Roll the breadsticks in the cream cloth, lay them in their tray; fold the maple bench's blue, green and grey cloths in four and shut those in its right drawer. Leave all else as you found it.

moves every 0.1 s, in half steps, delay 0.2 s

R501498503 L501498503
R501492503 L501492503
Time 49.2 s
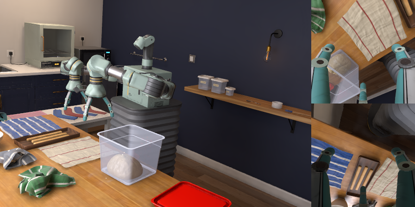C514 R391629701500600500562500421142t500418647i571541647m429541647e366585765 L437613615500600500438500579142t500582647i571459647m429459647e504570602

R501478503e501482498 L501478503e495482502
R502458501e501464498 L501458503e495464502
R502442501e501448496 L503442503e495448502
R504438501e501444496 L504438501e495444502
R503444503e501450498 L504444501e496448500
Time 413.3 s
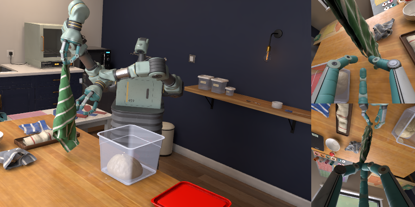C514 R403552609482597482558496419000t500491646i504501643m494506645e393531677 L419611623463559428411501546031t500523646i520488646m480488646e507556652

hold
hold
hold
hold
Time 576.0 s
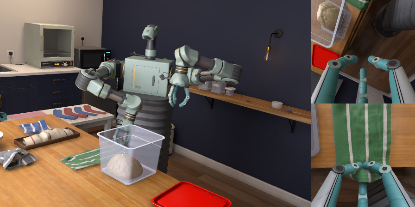C514 R467663640476594476472517594001t500490644i507503644m492503644e417580657 L533594624494600494474504597030t500523646i520488647m480489647e601555647

R487474490505500493500
R485470490506500491500
R485468490507500492500
R483468489507500492500
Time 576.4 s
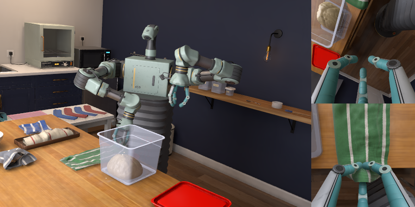C514 R466661639478595478472515595001t500490644i507502644m492503644e413578658 L533594624494600494474504597030t500523646i520488647m480489647e601555647

R482468486507500492500
R481468484507500492500
R479466483507500492500
R477464482506500490500
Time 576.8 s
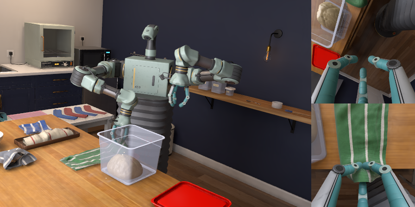C514 R463656637482597482473512595001t500490644i507502644m492503644e408576660 L533594624494600494474504597030t500523646i520488647m480489647e601555647

R475464482504500489500
R474464479504500489500
R472464478503498488500
R472464478503498486500
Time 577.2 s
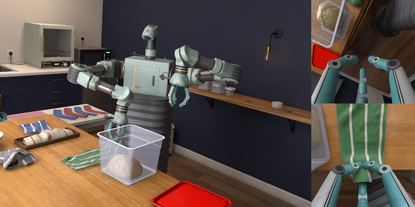C514 R460651633488598486473510596001t500490645i507502644m492503644e402573662 L533594624494600494474504597030t500523646i520488647m480489647e601555647

R472468478503498486500
R471472476504500489500
R469478475504500489500
R467482474504500489500
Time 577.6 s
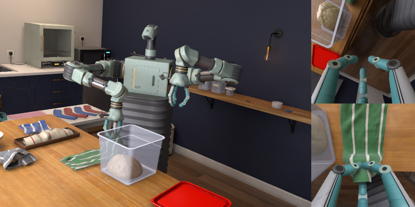C514 R456646629495599488473510596001t500490645i507502644m492503644e396571666 L533594624494600494474504597030t500523646i520488647m480489647e601555647

R465486473503500488500
R463488468503500488500
R461488467503500486500
R459490467505500487500
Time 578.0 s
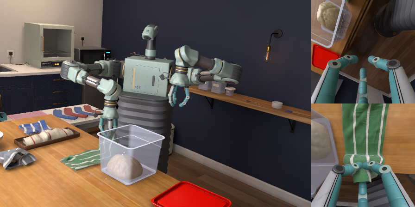C514 R451643625501600491474509596001t500490645i507502644m492503644e392572668 L533594624494600494474504597030t500523646i520488647m480489647e601555647

R461490467505500487500i488495493
R463492468503500488500
R466492471502498490500t500509495
R473494476501498492500
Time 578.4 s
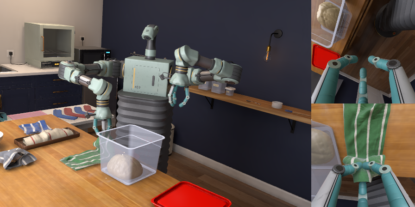C514 R445642619508599494475508596001t500490645i507502644m492503644e389573670 L533594624494600494474504597030t500523646i520488647m480489647e601555647

R479494483
hold
R493496497
hold
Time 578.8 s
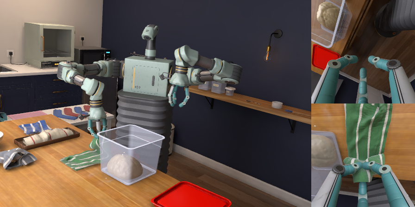C514 R441641615512599495474508596001t500490645i507502644m492503644e388573671 L533594624494600494474504597030t500523646i520488647m480489647e601555647

hold
hold
hold
hold
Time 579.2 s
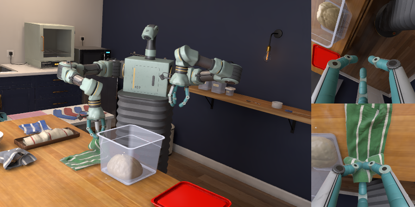C514 R441641614512599495474509596001t500490645i507502644m492503644e388573671 L533594624494600494474504597030t500523646i520488647m480489647e601555647

hold
R499496502504500495500
R496494499508500490500
R493492497512500485500
R491492494516498483500
R490490494517498479500
R490490494520498478500
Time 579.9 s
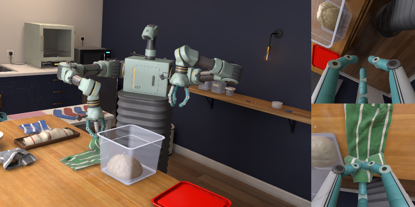C514 R440640614517599499474505597001t500490645i507502644m492503644e388574671 L533594624494600494474504597030t500523646i520488647m480489647e601555647

R490490494520498478500
R490490494519498480500
R491490494516498483500
R493492495512500485500
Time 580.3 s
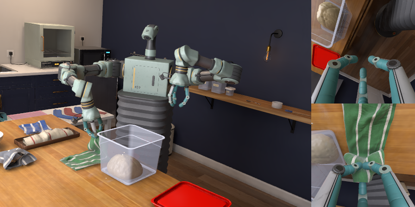C514 R439639612529595510473498596001t500490645i507502644m492503644e390576669 L533594624494600494474504597030t500523646i520488647m480489647e601555647

R496494499506500490500
hold
hold
hold
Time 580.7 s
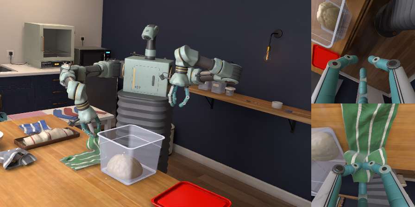C514 R438638611536592516473493596001t500490645i507502644m492503644e392577668 L533594624494600494474504597030t500523646i520488647m480489647e601555647

hold
R499498504
R495498507 B501500501
R490498513502502501500 B502501504
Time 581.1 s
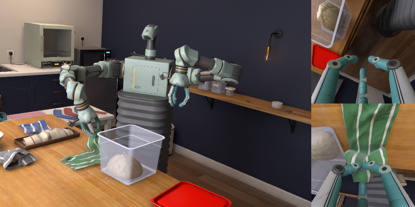C514 R438638611536592517473494596001t500490645i507502644m492503644e392577668 L533594624494600494474504597030t500523646i520488647m480489647e601555647

R484498517 L497498501 B503502506
R480498524500504500500 B504502509
R475498531500506500500 B506503511
R468498537500506500500 B507504514
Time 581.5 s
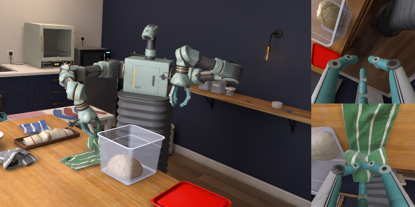C514 R439638611536592517472493596001t500490645i507502644m492503644e391577667 L535594623494600494473504596030t500523646i520488647m480489647e603555648

R461498543500508500500 B508504515
R457498548500508500500 B509504517
R451496554500510500500 B510505519
R447498557500510500500 B511505521
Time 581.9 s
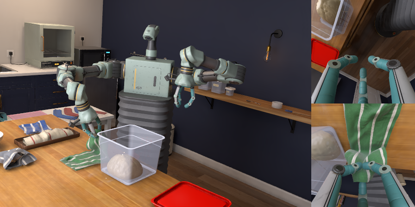C514 R439638610536592517472493596001t500490645i507502644m492503644e387577664 L541594621494600494468504595030t500523646i520488647m480489647e608555649

R446496560500512500500 B511506522
R443498563500512500500 B511506523
R440496564500512500500 B512506524
R441496567500512500500 B512506524
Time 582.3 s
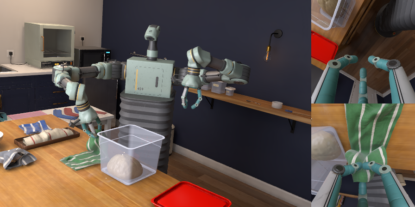C514 R440639610536592517472493596001t500490645i507502644m492503644e383577661 L550594619495600493462504593030t500523646i520488647m480489647e615555651

R437498566500512500500 B512506524
R439498566502512501500 B512506523
R440496564502512501500 B512506523
R443496563503512499500 B512506522
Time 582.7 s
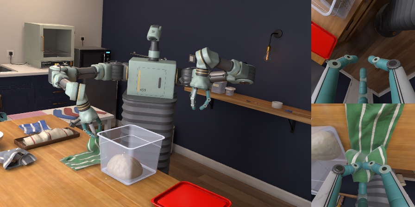C514 R440638610536592517471493596001t500490645i507502644m492503644e379577658 L560594618495600493456504590030t500523646i520488647m480489647e623555654

R444498560500510500500 B511506521
R447498557500510500500 B510505520
R451498554500510500500 B509504519
R457496550500508500500 B509504517
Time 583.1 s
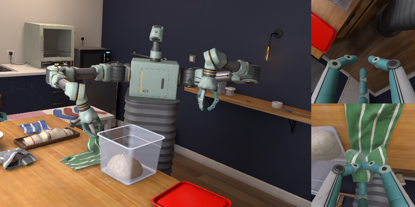C514 R440639610536592518471493596001t500490645i507502644m492503644e377577657 L569594617495600493450504587030t500523646i520488647m480489647e629555657

R459498544500508500500 B508504514
R466498536500506500500 B506503512
R473498530500506500500 B505502510
R479496526 B504502508
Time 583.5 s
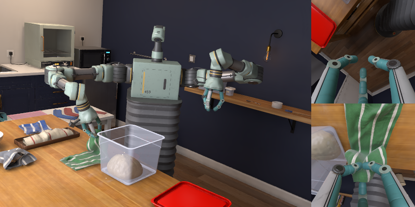C514 R439638610536592517472493596001t500490645i507502644m492503644e375577657 L575594616496600493446504584030t500523646i520488647m480489647e634555659

R484498519 B502502505
R491498512
hold
hold
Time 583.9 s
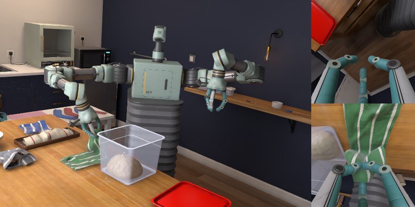C514 R439638611536592517472493596001t500490645i507502644m492503644e375577657 L578594616496600493445504583030t500523646i520488647m480489647e635555660

hold
hold
hold
R501496503500502500500
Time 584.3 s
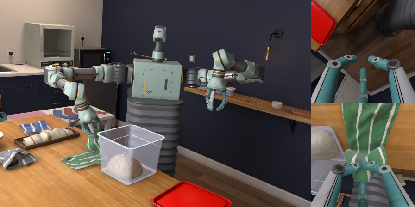C514 R438638611536592517472493596001t500490645i507502644m492503644e375578657 L578594617496600492445504583030t500523646i520488647m480489647e635555660

hold
hold
hold
R501498503
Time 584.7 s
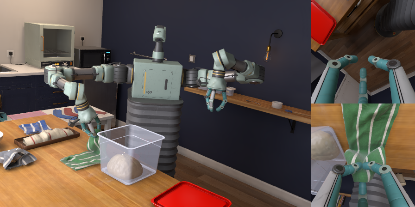C514 R439638611536592517472493596001t500490645i507502644m492503644e375577658 L578594617496600493445504583030t500523646i520488647m480489647e635555660

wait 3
R498498499503500497500
R493498495509498495500
R487500489514498491500
R484502485518498488500
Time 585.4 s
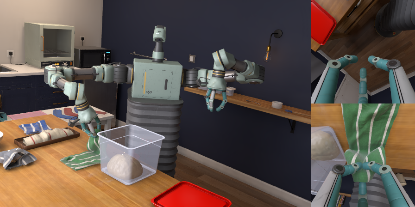C514 R438638611537591518472492596001t500490645i507502644m492503644e375578657 L578594617496600492445504583030t500523646i520488647m480489647e635555660

R481504482521498485500
R478506479524496484500
R478506479524496482500
R478506479524496482500
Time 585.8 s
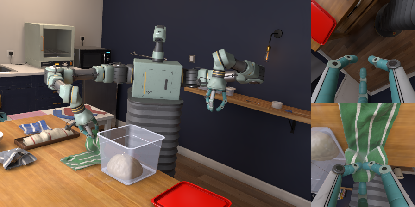C514 R436639609542586528470484594001t500490645i507502644m492503644e377579653 L578594617496600492445504583030t500523646i520488647m480489647e635555660

R480506481524498484500
R481504482521498485500
R484502485518498488500
R487502489513498490500
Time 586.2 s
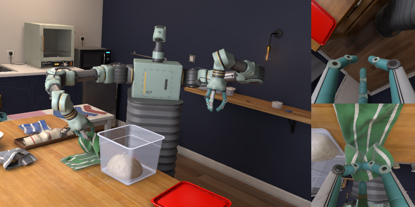C514 R432640605549577540467474591001t500490645i507502644m492503644e382581647 L578594617496600493445504583030t500523646i520488647m480489647e635555660

R494500493509498493500
hold
hold
hold
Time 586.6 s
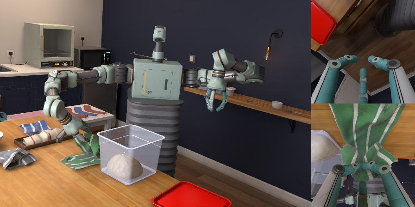C514 R430641603553571546464469588001t500490645i507502644m492503644e385582643 L578594617496600493445504583030t500523646i520488647m480489647e635555660

hold
hold
hold
hold
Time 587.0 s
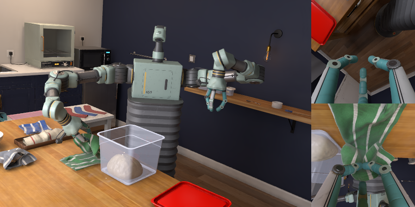C514 R430641603553570547464469588001t500490645i507502644m492503644e385582643 L578594617496600492445504583030t500523646i520488647m480489647e635555660

R503496503
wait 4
R498500499502502501500
R493506495505504504500
R489510489509508506500
R486514486512510509500
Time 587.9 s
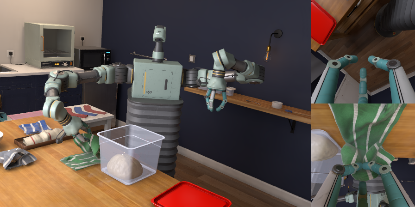C514 R430641603553570547464468588001t500490645i507502644m492503644e385582643 L578594617496600492445504583030t500523646i520488647m480489647e635555660

R483518484513510510500
R481520482515510510500
R480520481515510510500
R481518482513510510500
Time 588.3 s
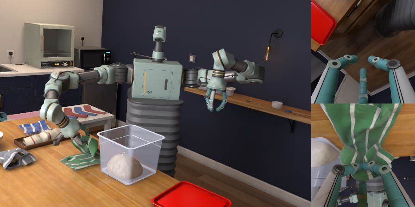C514 R428644600553570549470461587001t500490645i507502644m492503644e389583639 L578594617496600492445504583030t500523646i520488647m480489647e635555660

R486514486512510509500
R488510491510508508500
hold
hold
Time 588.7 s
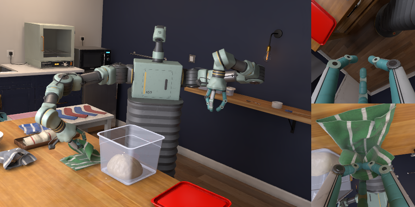C514 R425647597552569551477453586001t500490645i507502644m492503644e394584635 L578594616496600493445504583030t500523646i520488647m480489647e635555660

hold
hold
hold
R498502499502502501500
R495508496501504503500
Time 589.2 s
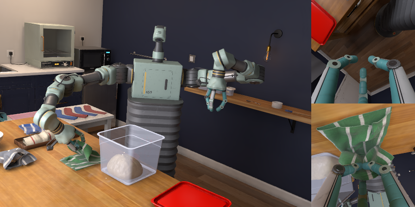C514 R424648597551568552479451585001t500490645i507502644m492503644e395585634 L578594617496600492445504583030t500523646i520488647m480489647e635555660

R490514492503506503500
R487518489504506506500
R484522487504508506500
R485522488505508509500
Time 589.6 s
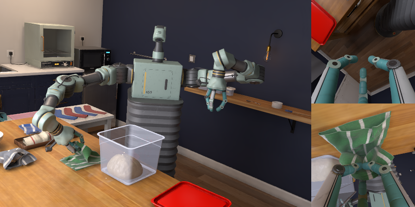C514 R423650595552569551482450585001t500490645i507502644m492503644e397586632 L578594617496600492445504583030t500523646i520488647m480489647e635555660

R487520490
R490514492502506505500
hold
R499502502501502503500
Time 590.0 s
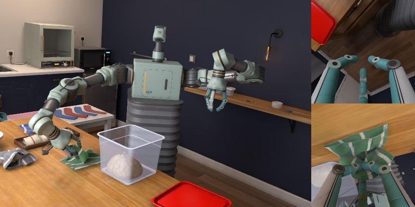C514 R420653592551569551487447584001t500490645i507502644m492503644e402589628 L578594617496600493445504583030t500523646i520488647m480489647e635555660

R500498504
hold
hold
hold
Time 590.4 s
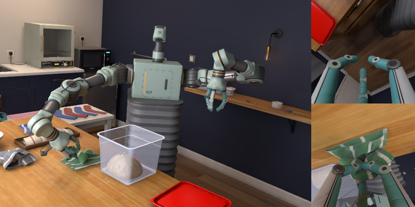C514 R420654592551569551489447584001t500490645i507502644m492503644e404590628 L578594617496600492445504583030t500523646i520488647m480489647e635555660

R501502503496496500500
R497506501490492498500
R494510500488490497500
R494510500486490497500
R494512498486488499500
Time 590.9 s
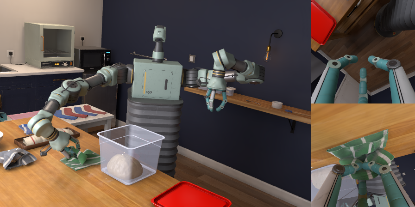C514 R419655591550571550486449585001t500490645i507502644m492503644e404590628 L578594617496600492445504583030t500523646i520488647m480489647e635555660

R494510498486488499500
R496506500487490499500
R499500502489494500500t500508496i490496494m511496494
R502496505492496499500t500506497i492497496m508497496
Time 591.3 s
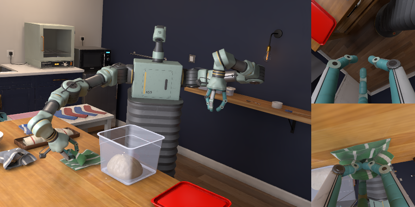C514 R418657590548574548480456587001t500490645i507502644m492503644e404591628 L578594617496600493445504583030t500523646i520488647m480489647e635555660

R502494505492498499500t500505498i493498497m507498497
R502494505492498499500t500503498i496500498m505499498
R502492505492498499500t500497500i503504501m498503501
R502494505493498502500t500493501i508506502m494505502
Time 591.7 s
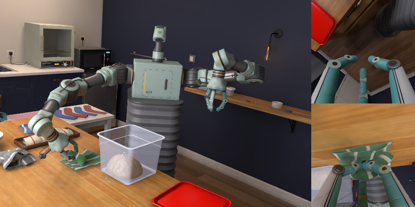C514 R418658590547576546478460589002t500490645i507502644m491503644e400589630 L578594617496600493445504583030t500523646i520488647m480489647e635555660

R502494505493498502500t500492502i508506502m493505503
R504494506493498502500t500492502i508505502m492505502
R502494505494496500500t500495501
R502494505494496500500t500495500i505503500m495503500
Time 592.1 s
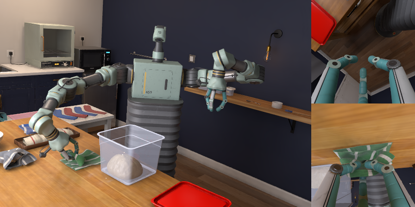C514 R418657590546577543477464590017t500483646i514508646m486508646e397588632 L578594617496600493445504583030t500523646i520488647m480489647e635555660

R503494503492496499500
R503494503492498499500t500496500i504503500m496502500
R502494505492498499500t500497500i503502500m497502500
R502494505493498502500t500495500i504503500m496503500
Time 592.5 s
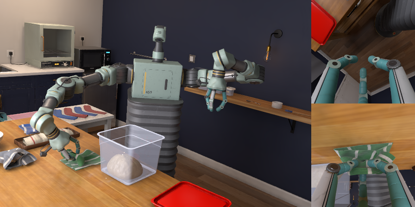C514 R418657590546579541475467591029t500477647i519511646m480511647e395587634 L578594617496600493445504583030t500523646i520488647m480489647e635555660

R502494505493498502500m497502500
R503494503496498500500t500498500
hold
R503496503
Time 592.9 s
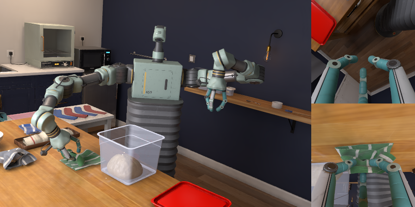C514 R418656590545581538474471592039t500472647i523514647m476514647e393587635 L578594617496600493445504583030t500523646i520488647m480489647e635555660

hold
hold
hold
R501498503493500506500t500498500i502501500m498501500
R502500501487498510500t500496500i504502500m497502500
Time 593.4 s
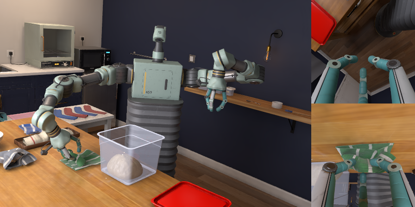C514 R418656590545581538473471592039t500472647i524514647m476514647e393587635 L578594617496600493445504583030t500523646i520488647m480489647e635555660

R503500499483498515500
R503500497481498516500t500497500i503502500m497502500
R503500497481500516500t500498500i502501500m497501500
R503500497481500516500t500496500i503502500m496502500
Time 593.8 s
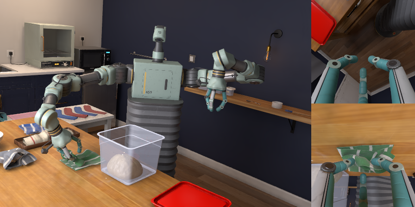C514 R418657590539586532474477594047t500468647i528516647m473516647e390585638 L578594617496600493445504583030t500523646i520488647m480489647e635555660

R503500497481498516500t500497500
R503500497481498516500t500497500i503502500m497502500
R503500497481498516500t500498500
R503500497483498517500t500496500i503502500m497502500
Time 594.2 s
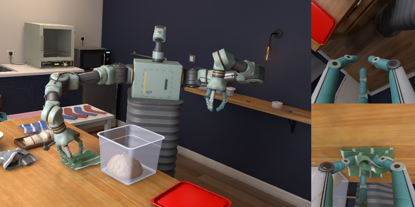C514 R418658588531592523475485596055t500464647i531518647m469518647e386584642 L578594617496600493445504583030t500523646i520488647m480489647e635555660

R503500497483498517500t500497500i503501500
R503500497483498517500t500497500i503501500m497502500
R503500497481498516500t500498500i503501500
R503500497481498516500t500496500i503502500m497502500
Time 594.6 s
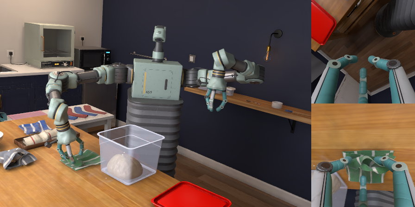C514 R418658587522596514475492596062t500461647i534520647m466520647e384583644 L578594617496600493445504583030t500523646i520488647m480489647e635555660

R501500496481498516500t500497500i503502500
R504500495483498515500m498501500
R504500489487498512500
R507500483490500509500
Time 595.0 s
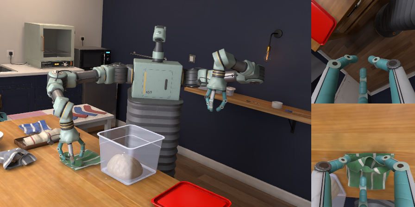C514 R418659586514599504474500597069t500457647i537521647m464521647e382582647 L578594617496600493445504583030t500523646i520488647m480489647e635555660

R506498479491500507500
R507498477491500505500
R507498477492500503500
R505498476494500504500
